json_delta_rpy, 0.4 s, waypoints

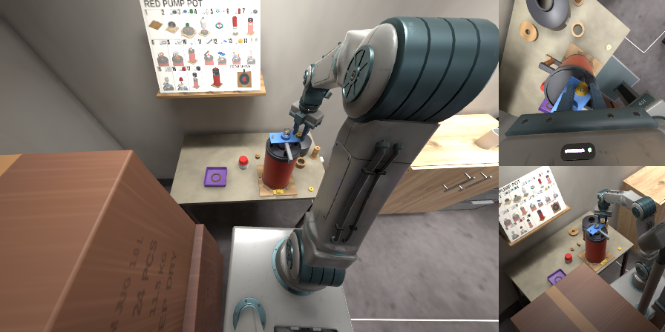R 501 -30 1041, 0 1 -100, -74 -67 0, 30. Base. Head 2 54. Camera -4 153 1512, 58 2 -81, 4 -100 0

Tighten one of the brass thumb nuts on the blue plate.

{"arm": {"position": {"x": 0.6, "y": 0.1, "z": -0.5}, "rotation": {"roll": 0.3, "pitch": -0.3, "yaw": 55.5}}}
